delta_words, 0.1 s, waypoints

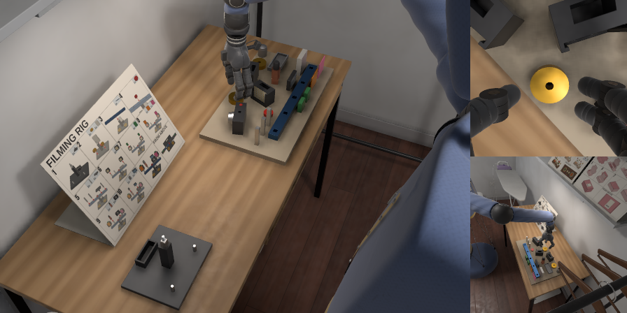R 6 1082 1314, 0 100 0, 40 0 -92, 61, tips 0 -43 176, 15 41 178, -15 41 178. Base. Camera 1156, 0 73 68, 100 0 0

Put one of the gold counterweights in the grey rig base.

R down 11 ccw 3 open 1t500499500i500500500m500500500 B500500500
